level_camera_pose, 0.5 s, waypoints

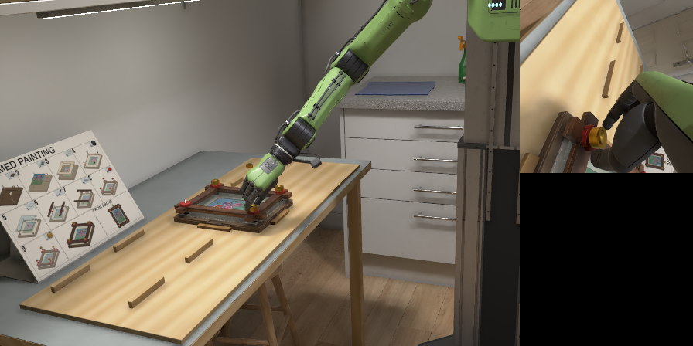R -59 566 1524, -41 86 31, -61 0 -80, 16, tips 14 25 125, 15 69 126, 6 43 73, -10 40 65. Base. Camera 648, -2 30 95, 100 7 0
R485641631459586531439500420016t500500500i500500500m500500500r500500500 B500500500

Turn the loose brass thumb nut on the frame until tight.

R486642631425565488515500401016t501501500i500499500m500500501
